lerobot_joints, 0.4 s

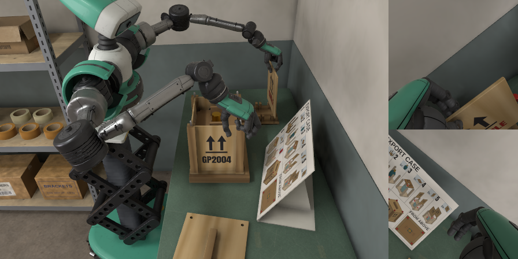R joints 108 81 -81 114 -100 78 -146, 487 -333 378, -1 0 -100, 100 0 -1, 41, tips 15 19 124, 24 74 125, 6 74 126, -10 41 66, -21 40 59. L joints 113 49 -118 71 89 -42 27, 680 338 262, 7 -1 -100, -100 0 -7, 1, tips 15 -38 124, 23 -54 125, 6 -54 125, -10 -40 59, -21 -40 54. Torso joints 267. Base. Camera 442 -1067 899, -9 82 -57, 100 7 -6
{"right_j1.pos": 108.0, "right_j2.pos": 80.6, "right_j3.pos": -81.3, "right_j4.pos": 114.2, "right_j5.pos": -100.1, "right_j6.pos": 77.5, "right_j7.pos": -145.8, "right_grip.pos": 42, "right_thumb_x.pos": 15.2, "right_thumb_y.pos": 18.8, "right_thumb_z.pos": 124.3, "right_index_x.pos": 23.7, "right_index_y.pos": 74.4, "right_index_z.pos": 125.2, "right_middle_x.pos": 6.3, "right_middle_y.pos": 74.5, "right_middle_z.pos": 125.6, "right_ring_x.pos": -10.2, "right_ring_y.pos": 40.6, "right_ring_z.pos": 65.9, "right_little_x.pos": -21.3, "right_little_y.pos": 39.5, "right_little_z.pos": 59.0, "left_j1.pos": 113.2, "left_j2.pos": 49.3, "left_j3.pos": -117.7, "left_j4.pos": 71.0, "left_j5.pos": 88.8, "left_j6.pos": -41.9, "left_j7.pos": 26.7, "left_grip.pos": 1, "left_thumb_x.pos": 15.1, "left_thumb_y.pos": -37.7, "left_thumb_z.pos": 124.1, "left_index_x.pos": 23.2, "left_index_y.pos": -54.3, "left_index_z.pos": 125.1, "left_middle_x.pos": 6.2, "left_middle_y.pos": -53.5, "left_middle_z.pos": 125.0, "left_ring_x.pos": -9.8, "left_ring_y.pos": -39.9, "left_ring_z.pos": 59.1, "left_little_x.pos": -21.3, "left_little_y.pos": -40.5, "left_little_z.pos": 53.7, "t1.pos": 267.2, "forward.pos": 0.0, "left.pos": 0.0, "turn_left.pos": 0.0}

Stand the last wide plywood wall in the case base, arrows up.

{"right_j1.pos": 108.0, "right_j2.pos": 80.6, "right_j3.pos": -81.3, "right_j4.pos": 114.2, "right_j5.pos": -100.1, "right_j6.pos": 77.6, "right_j7.pos": -145.8, "right_grip.pos": 43, "right_thumb_x.pos": 15.4, "right_thumb_y.pos": 19.0, "right_thumb_z.pos": 124.3, "right_index_x.pos": 24.1, "right_index_y.pos": 74.2, "right_index_z.pos": 125.5, "right_middle_x.pos": 6.2, "right_middle_y.pos": 74.6, "right_middle_z.pos": 125.8, "right_ring_x.pos": -10.4, "right_ring_y.pos": 40.7, "right_ring_z.pos": 65.2, "right_little_x.pos": -20.9, "right_little_y.pos": 39.6, "right_little_z.pos": 59.0, "left_j1.pos": 124.3, "left_j2.pos": 50.9, "left_j3.pos": -119.3, "left_j4.pos": 85.6, "left_j5.pos": 85.2, "left_j6.pos": -49.6, "left_j7.pos": 39.8, "left_grip.pos": 0, "left_thumb_x.pos": 16.8, "left_thumb_y.pos": -51.7, "left_thumb_z.pos": 119.0, "left_index_x.pos": 21.8, "left_index_y.pos": -47.1, "left_index_z.pos": 122.4, "left_middle_x.pos": 5.6, "left_middle_y.pos": -46.0, "left_middle_z.pos": 121.4, "left_ring_x.pos": -9.8, "left_ring_y.pos": -41.0, "left_ring_z.pos": 56.9, "left_little_x.pos": -21.5, "left_little_y.pos": -41.6, "left_little_z.pos": 50.6, "t1.pos": 267.0, "forward.pos": 0.0, "left.pos": 0.0, "turn_left.pos": 0.0}
